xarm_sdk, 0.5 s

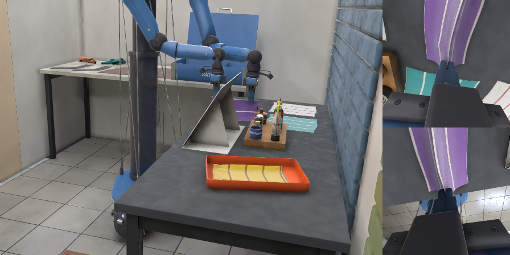R 403 164 98, 1 0 -100, 65 -76 0, 2. L 546 285 99, 0 0 -100, -65 76 0, 2. Base. Camera 2091 -1115 568, -80 53 -29, 55 84 4
right.set_servo_cartesian([403.4, 164.3, 98.1, 179.7, -0.2, 40.3])
right.set_gripper_position(22)
left.set_servo_cartesian([545.5, 285.0, 98.9, 179.8, 0.1, -139.6])
left.set_gripper_position(21)
base.move(0.0, 0.0, 0.0)

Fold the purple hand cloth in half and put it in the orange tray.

right.set_servo_cartesian([403.7, 164.6, 150.9, 179.7, -0.1, 40.3])
right.set_gripper_position(10)
left.set_servo_cartesian([545.8, 284.9, 151.6, 179.7, 0.0, -139.6])
left.set_gripper_position(9)
base.move(0.0, 0.1, 0.0)
